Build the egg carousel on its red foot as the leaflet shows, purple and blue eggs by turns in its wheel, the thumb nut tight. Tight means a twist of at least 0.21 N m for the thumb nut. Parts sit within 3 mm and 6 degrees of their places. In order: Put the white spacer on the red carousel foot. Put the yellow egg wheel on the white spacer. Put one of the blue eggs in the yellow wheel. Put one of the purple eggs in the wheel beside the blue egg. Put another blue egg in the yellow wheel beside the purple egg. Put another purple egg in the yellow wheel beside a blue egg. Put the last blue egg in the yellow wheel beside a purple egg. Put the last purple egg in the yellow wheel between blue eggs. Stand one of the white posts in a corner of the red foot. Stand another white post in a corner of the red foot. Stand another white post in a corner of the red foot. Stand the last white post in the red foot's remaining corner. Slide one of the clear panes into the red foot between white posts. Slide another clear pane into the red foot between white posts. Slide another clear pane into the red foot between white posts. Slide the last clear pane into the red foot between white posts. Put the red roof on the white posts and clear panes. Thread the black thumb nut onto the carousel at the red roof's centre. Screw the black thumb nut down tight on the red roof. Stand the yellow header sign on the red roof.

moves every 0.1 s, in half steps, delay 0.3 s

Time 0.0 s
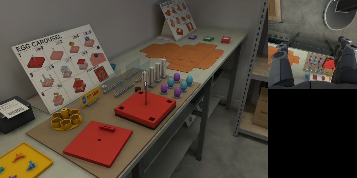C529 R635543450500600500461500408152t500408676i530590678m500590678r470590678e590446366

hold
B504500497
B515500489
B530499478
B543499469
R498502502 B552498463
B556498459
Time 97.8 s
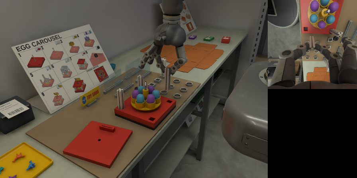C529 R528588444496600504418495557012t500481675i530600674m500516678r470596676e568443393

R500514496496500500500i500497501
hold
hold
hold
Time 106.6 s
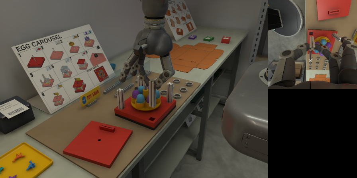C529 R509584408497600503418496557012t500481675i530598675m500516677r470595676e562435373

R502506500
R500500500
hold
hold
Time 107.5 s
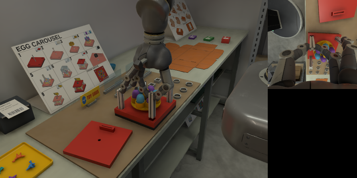C529 R509592407497600502418496557012t500481675i530598675m500516677r470595676e556439380

R502522500e485510515
R500520500e487510511
R500516500e489508509
R500508500502500500500e492504504
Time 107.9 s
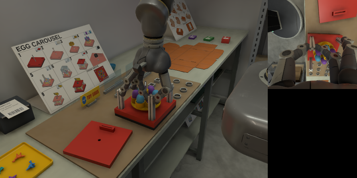C529 R509596407497600502418496558012t500481675i530598675m500516677r470595676e554441383

hold
hold
hold
Rt500507497m500489496
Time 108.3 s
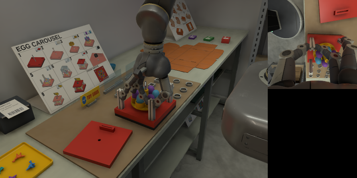C529 R508599407497600502418496558012t500481675i530598675m500516677r470595676e552442385

Rt500499500m500499500
Rt500498500m500501500
Rt500497500m500503500
Rt500497500m500503500
Rt500495500i500508496m500505500r500509496
Rt500497500i500515491m500505500r500519490
Rt500498500i500515491r500520488
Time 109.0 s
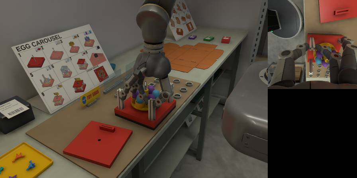C529 R509599407497600503418496558017t500478676i530598675m500518678r470595676e552442385

Rt500499500i500512491r500516489
Ri500510492r500512490
R500494500i500509492r500509493
R500482500i500508494
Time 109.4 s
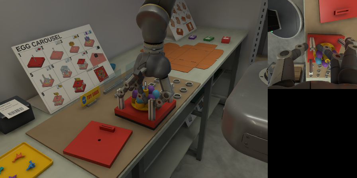C529 R509599407497600503418496558026t500475676i530611668m500523678r470611668e551442385

R500476500
R500478500
R500486500
Rr500500499
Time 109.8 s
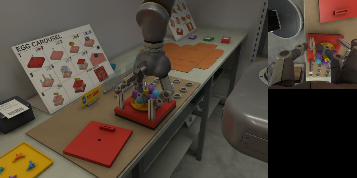C529 R508597407497600503418496558027t500474676i530622659m500524678r470624657e553441384

hold
Rr500502498
hold
hold
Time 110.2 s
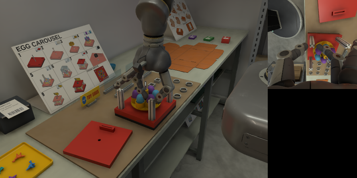C529 R508594407497600503418496558027t500474676i530624657m500524678r470624658e555440382

hold
Rt500490504i500496504m500510503r500498501
Rt500470507i500485511m500531506r500490507
Rt500448504i500478515m500544504r500481513
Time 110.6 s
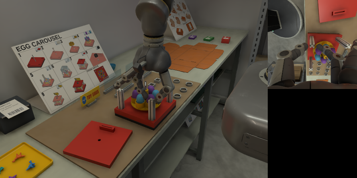C529 R508594407497600503418496558027t500474676i530624657m500524678r470623659e555440382

Rt500444497i500476515m500551498r500476513
Rt500462494i500480510m500538494r500483508
Rt500480494i500487506r500491503
Rt500489496m500509497r500497501
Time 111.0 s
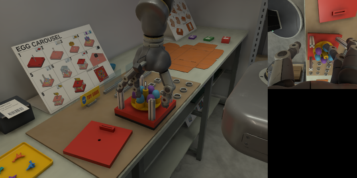C529 R508594407497600503418496558098t500438683i530607670m500560684r470605672e555440382

hold
R500496502t500501499i500495501m500496500r500495501
R498476506t500511500i500487501m500488500r500487500
R495456512i500488500m500489500
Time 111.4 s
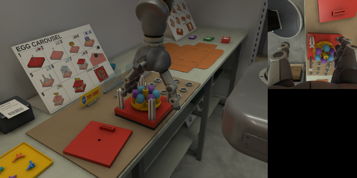C529 R508594407497600503418496558152t500409677i530591678m500590678r470592678e555440382

R488452529t500509499i500490499m500490499r500491499
R481460545t500508499i500490499m500490499r500490499
R475474558500500502500t500507500i500489500m500489500r500489500
R476484564t500507500i500488500m500488500r500489500
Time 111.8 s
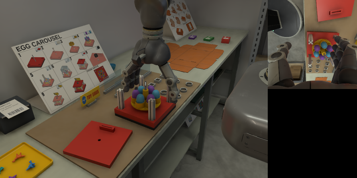C529 R508588409497600503418496558137t500418677i530578679m500578679r470578679e558438379

R476492566t500507499i500488500m500488500r500488500
R474500564t500508499i500488500m500488500r500488500
R474502564502500502500t500508500i500488500m500488500r500488500
R474502566t500509500i500488500m500488500r500488500
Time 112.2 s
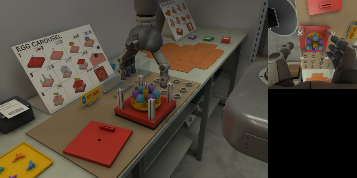C529 R503582422496600503419495558115t500426677i530565678m500564678r470566678e559438382

R476502566502500502500t500510500i500488500m500488500r500488500
R474502564502500502500t500511500i500488500m500488500r500488500
R474502564502500502500t500511500i500488500m500488500r500488500
R474502564t500511500i500488500m500488500r500488500
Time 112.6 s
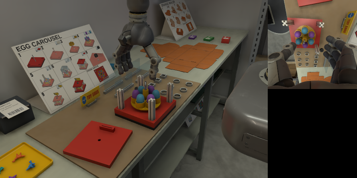C529 R497583436495600503419494558091t500436676i530550678m500549678r470551678e557443390

R474502564502500504500t500511500i500488500m500488500r500488500
R474502564t500512500i500488500m500488500r500488500
R476502564t500512500i500488500m500488500r500488500e492532537
R474504564502500502500t500512500i500489500m500489500r500488500e490536537
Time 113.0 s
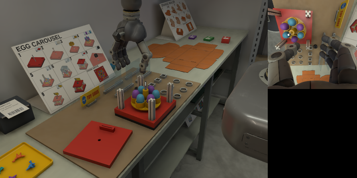C529 R491583451494600504418493557064t500448676i530535678m500535678r470536678e553449399

R474510564t500512500i500494500m500495500r500494500e486536535
R478514559504500502500t500513500i500496500m500496500r500495500e484536533
R484522541t500513500
R491526519t500513500
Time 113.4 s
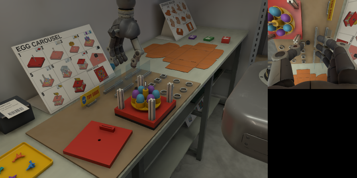C529 R485584465493600504419492557037t500461676i530521678m500521678r470522678e551457407

R496518506t500505498i500496499m500496499r500496499
Rt500503500i500499500m500499500r500500499
Rt500503500
Ri500501500m500501500r500501500
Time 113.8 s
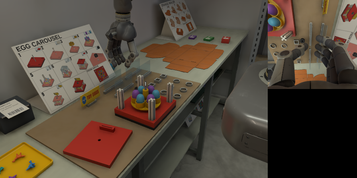C529 R482589472492600505419491557020t500476676i530519678m500519678r470519678e548464413

R500502500t500502500m500501500
R500520500
R500540500
R500552500
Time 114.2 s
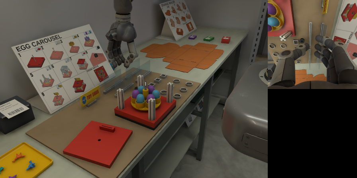C529 R482589472492600506419490557016t500479676i530518678m500518678r470518678e548464413

R500554500
R500544500
R500532498
R500522498
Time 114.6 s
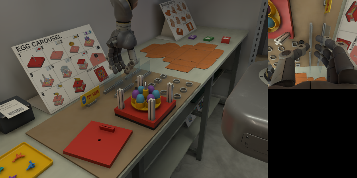C529 R482598473492600506419490557016t500479676i530518678m500518678r470518678e546468416

R500518500
R500512500
R500504500
hold
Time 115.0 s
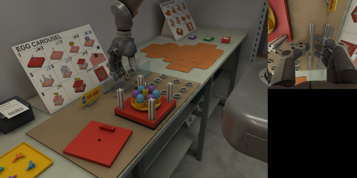C529 R482605472492600506419490557016t500479676i530518678m500518678r470518678e544472418

hold
Rt500504500i500496500m500496500r500497500
Rt500505500i500495500m500495500r500496500
Rt500505500i500495500m500495500r500496500
Rt500505500i500495500m500495500r500496500
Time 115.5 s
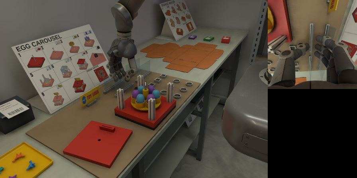C529 R482606472492600506419490557016t500479676i530518678m500518678r470518678e544473419

Rt500505500i500495500m500495500r500496500
Rt500505500i500495500m500495500r500496500
Rt500505500i500495500m500495500r500496500
Rt500500499i500500499m500499500r500496501
